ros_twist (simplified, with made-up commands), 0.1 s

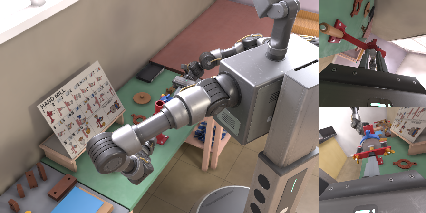R 447 135 823, -45 88 -18, 89 46 0, 0. L 337 335 831, 73 -68 -9, 23 11 97, 20. Base. Camera -634 892 1908, 64 -40 -65, -53 -85 0

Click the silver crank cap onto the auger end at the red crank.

right_twist: {linear: {x: 0.000, y: 0.000, z: 0.000}, angular: {x: 0.00, y: 0.00, z: 0.00}}
right_gripper: {position: 0.000}
left_twist: {linear: {x: 0.010, y: 0.006, z: 0.002}, angular: {x: 0.00, y: 0.00, z: 0.00}}
left_gripper: {position: 0.009}
cmd_vel: {linear: {x: 0.000, y: 0.000}, angular: {z: 0.00}}
